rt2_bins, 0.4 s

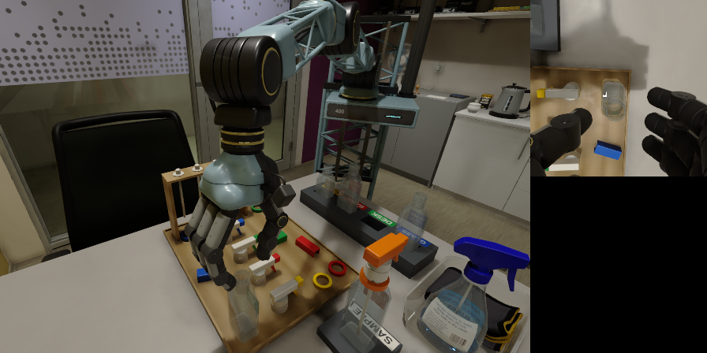R 1033 -118 191, 15 4 -99, 80 -59 10, 58, tips 0 -42 176, 30 39 178, 0 40 178, -30 40 178. Base. Camera 1329 19 508, -84 -29 -47, -33 94 2

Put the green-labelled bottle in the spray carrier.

0 127 127 82 128 128 128 158 128 128 128 128 128 128 128 128 128 128 128 128 128 128 128
